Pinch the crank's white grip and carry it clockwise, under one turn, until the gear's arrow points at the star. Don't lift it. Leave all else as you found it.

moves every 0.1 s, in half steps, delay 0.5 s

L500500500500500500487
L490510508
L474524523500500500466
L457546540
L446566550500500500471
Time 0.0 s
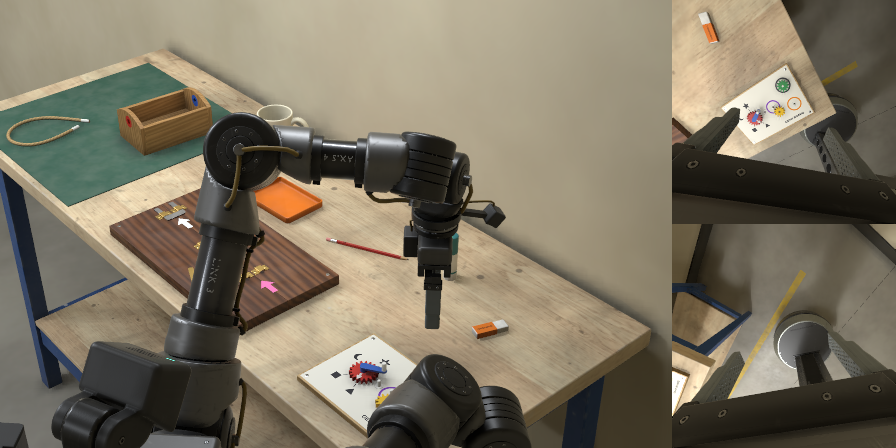C533 R537758461500600500490500401110e492683410 L532746574500600500489500401110e468675565

L446584550
L454594543500500500486
L465594532
L475584521
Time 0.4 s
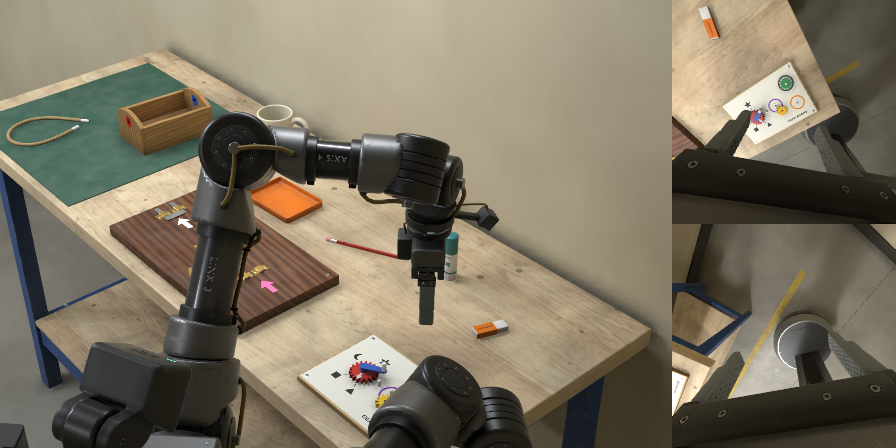C533 R537758461500600500489500401110e492683410 L528750578500600500489500401076e464678570

L483566514
L490548508
L494528504
hold
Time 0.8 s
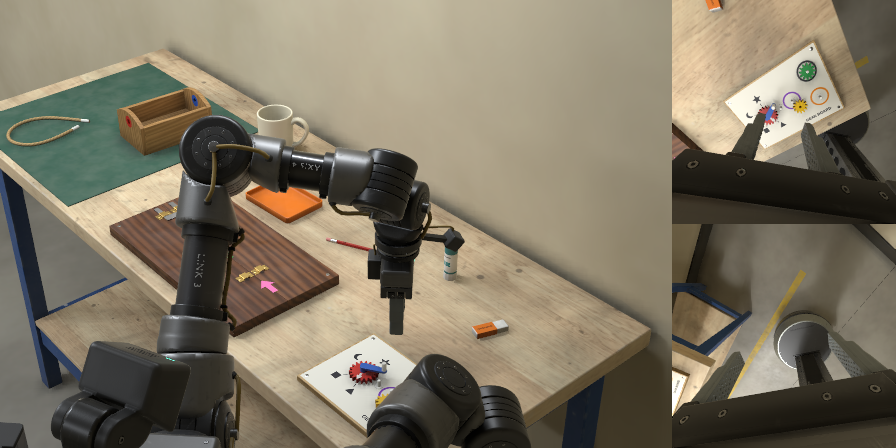C533 R537758461500600500489500401110e492683410 L519769587500600499489499401048e456689584

hold
hold
hold
L500502500500500500489
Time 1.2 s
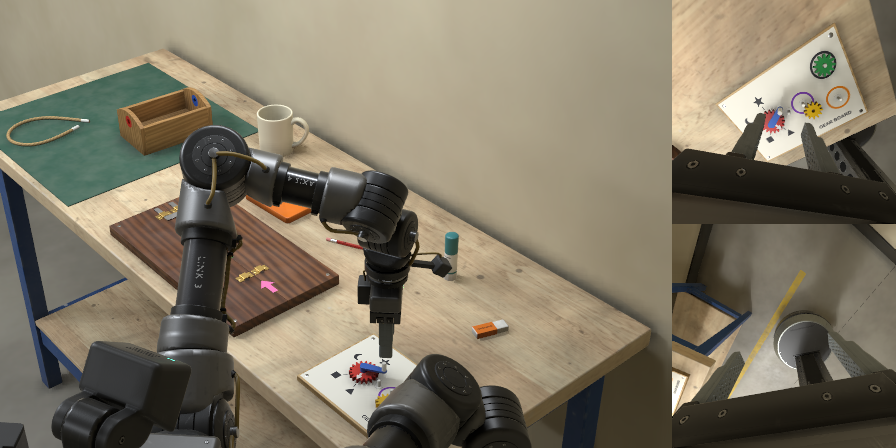C533 R537758461500600500489500401110e492683410 L516779589500600500489500401048e455696590

L499514502
L498528504500500500470
L497542505
L497550505500500500483
L497544503
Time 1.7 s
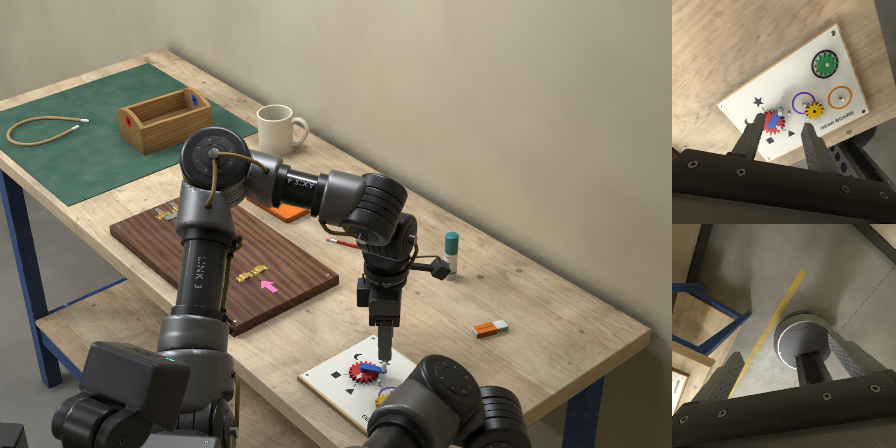C533 R537758461500600500489500401110e492683410 L516780589500600500489500401048e455696590

L499530502
L500516500
L498510499
hold
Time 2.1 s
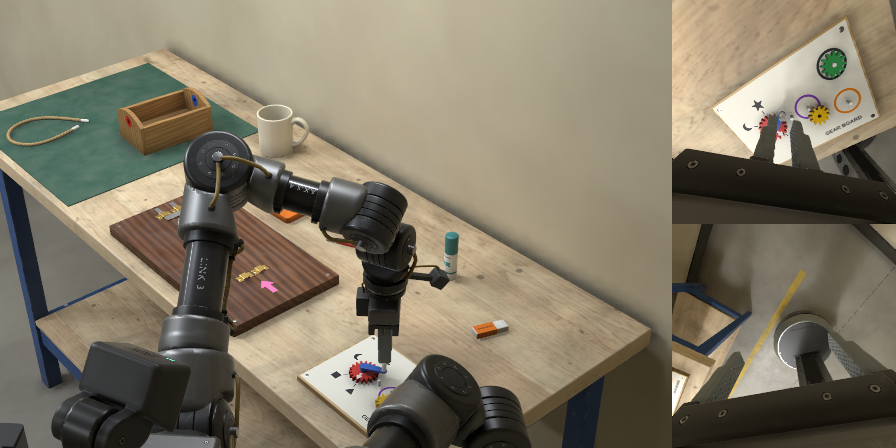C533 R537758461500600500489500401110e492683410 L516787590500600500489500401016e455701594

hold
hold
L500498500500500500492
hold
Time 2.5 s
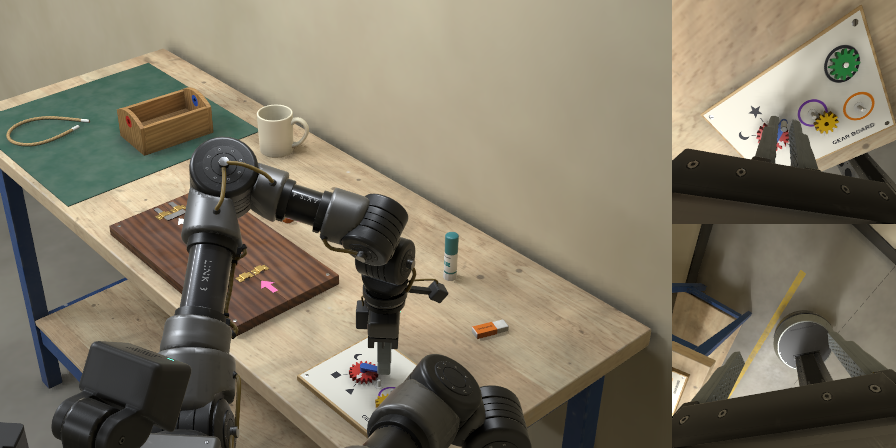C533 R537758461500600500489500401110e492683410 L515792590500600500490500401016e456704595

hold
hold
hold
L501500498500500500497
hold
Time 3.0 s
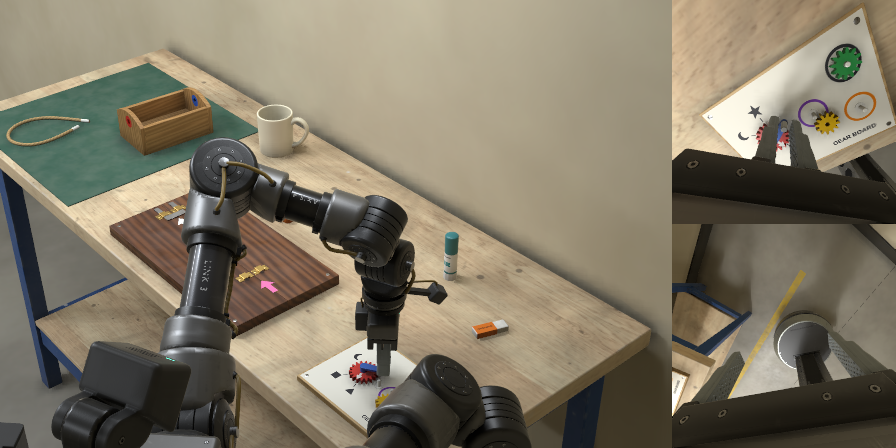C533 R537758461500600500489500401110e492683410 L515792590500600500490500401008e456704595

hold
L497500492
L492502483
L485502475
L479502475500500500500e486494498
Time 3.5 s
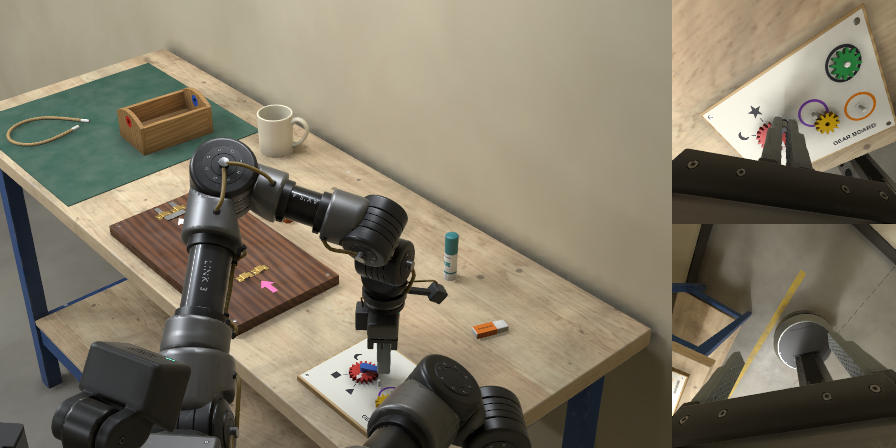C533 R537758461500600500489500401110e492683410 L515792590500600500490500401007e456704595

L472502479
L468502483
L467502491500500500507
L465502499
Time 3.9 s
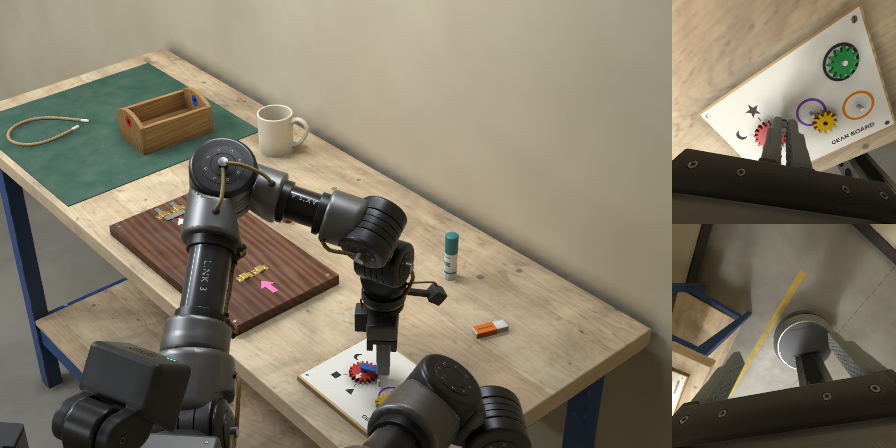C533 R537758461500600500489500401110e492683410 L515792588500600500489500401008e455704596

L466502506
L468500512
L470500517
L473500521
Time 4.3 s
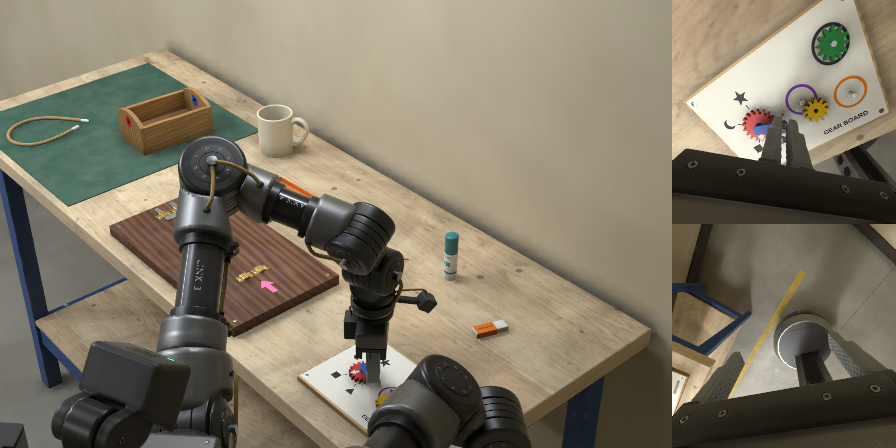C533 R537758461500600500489500401110e492683410 L509792585501600500489500401008e450703595

L479500526
L484500530
L489500533
L496500533
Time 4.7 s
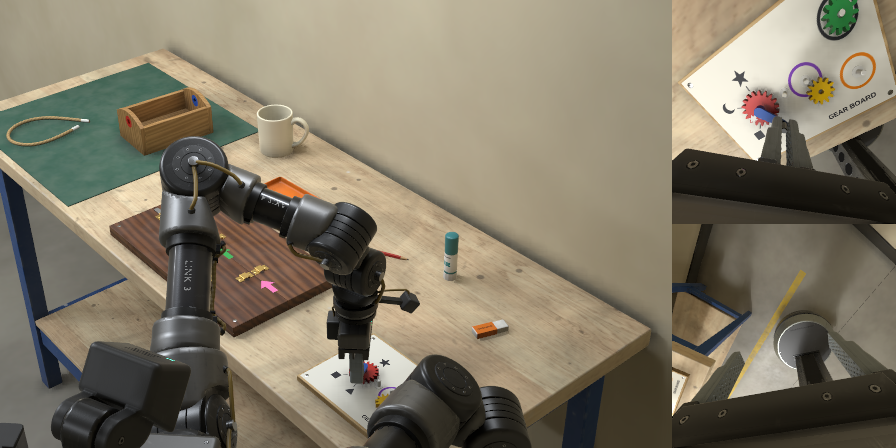C533 R537758461500600500489500401110e492683410 L502792586501600500489500401008e443703596

L503500532
L508500530
L511500525
L510500516
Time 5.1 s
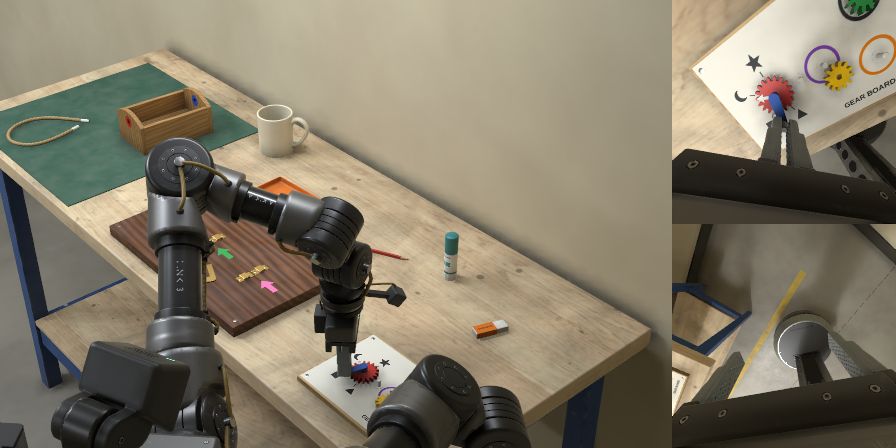C533 R537758461500600500489500401110e492683410 L498792592500600500489500401008e439704595

L506500507
hold
hold
L500500500500500500517
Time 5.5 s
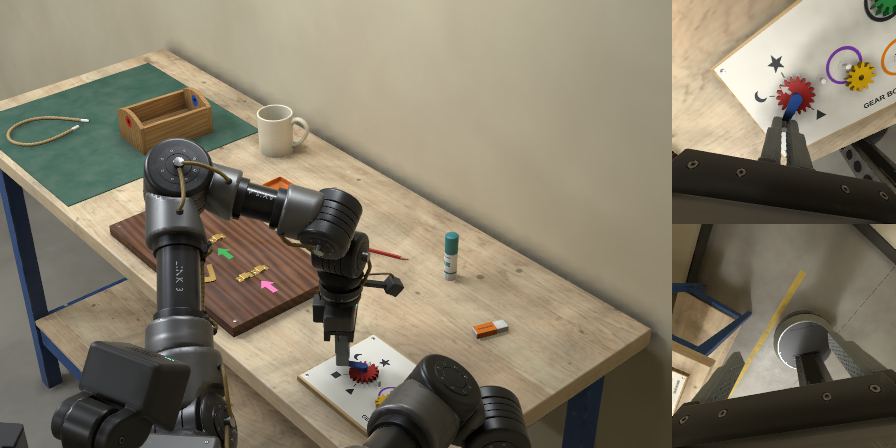C533 R537758461500600500489500401110e492683410 L499792597500600500489500401008e440704596

hold
hold
hold
L500496500500500500530
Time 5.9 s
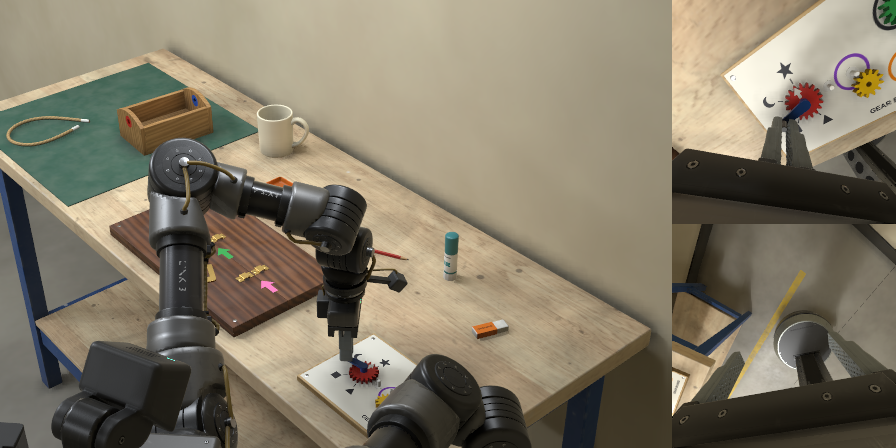C533 R537758461500600500489500401110e492683410 L500792599500600500489500401008e441704596

L498480499
L496460500500500500540
L489436499500500500530
L480418500500500500540
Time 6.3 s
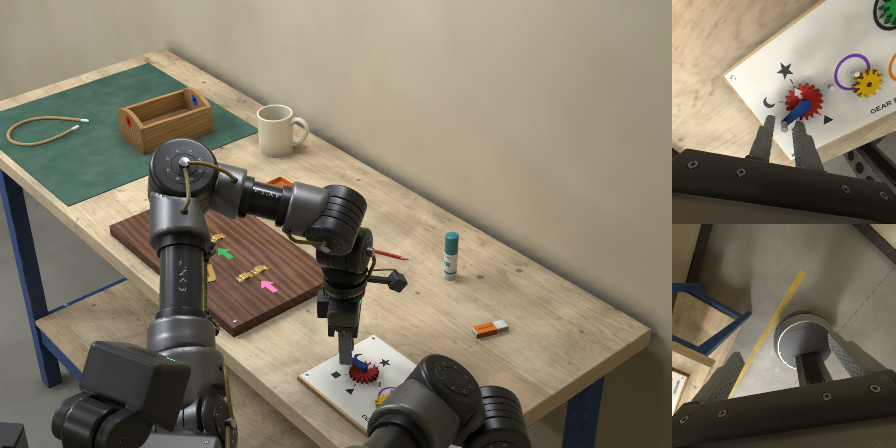C533 R537758461500600500489500401110e492683410 L500793599500600500489500401025e441704596

L466412502500500500529
L456418504
L456434504
L463454503
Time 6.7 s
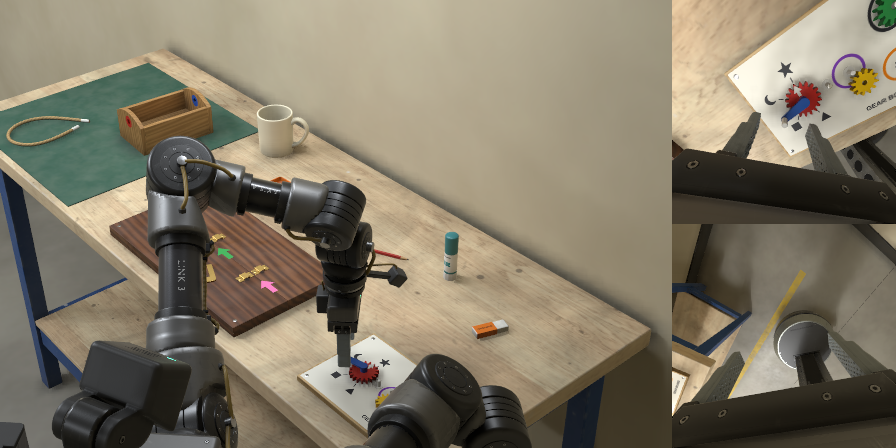C533 R537758461500600500489500401110e492683410 L500787599500600500489500401074e439700593

L479476502
hold
hold
hold
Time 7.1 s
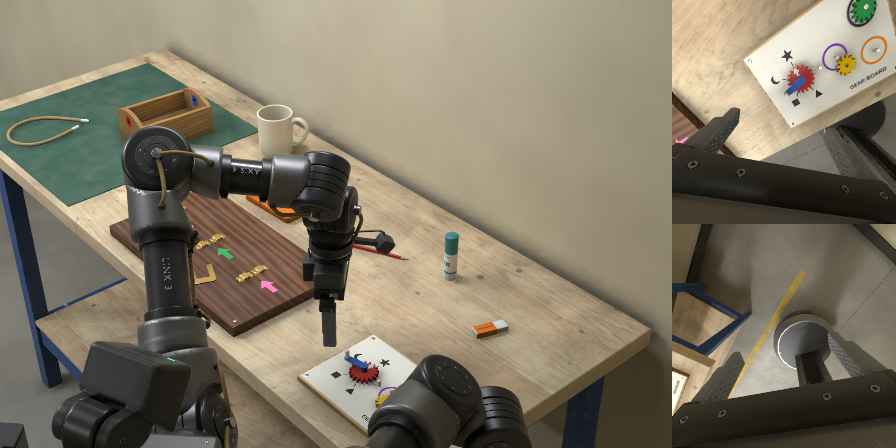C533 R537758461500600500489500401110e492683410 L493771600501600500489500401110e431691585

hold
hold
hold
hold
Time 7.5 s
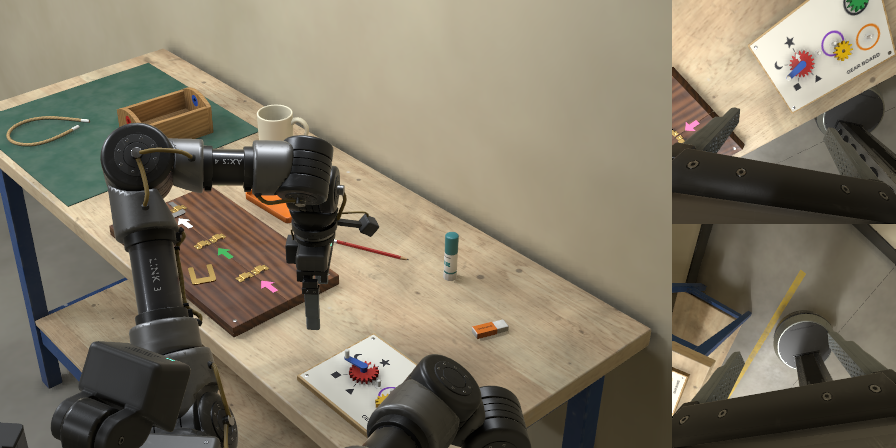C533 R537758461500600500489500401110e492683410 L489766600500600500489500401110e429690583

hold
hold
hold
hold
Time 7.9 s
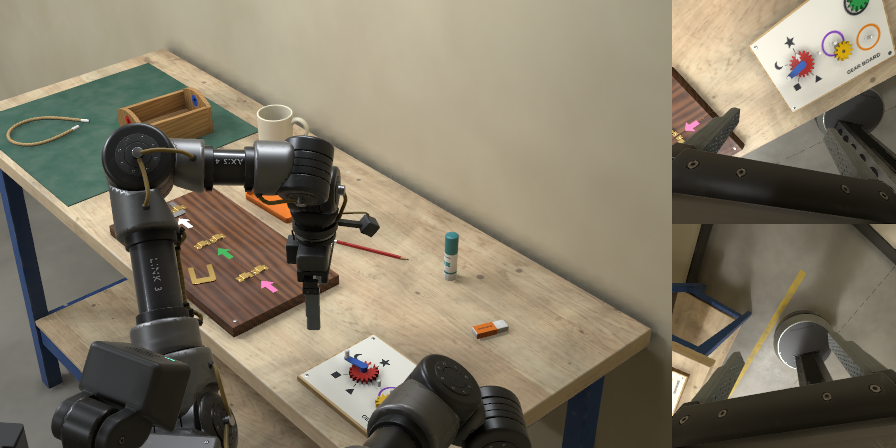C533 R537758461500600500489500401110e492683410 L489766600500600500489500401110e429690583

hold
hold
hold
hold
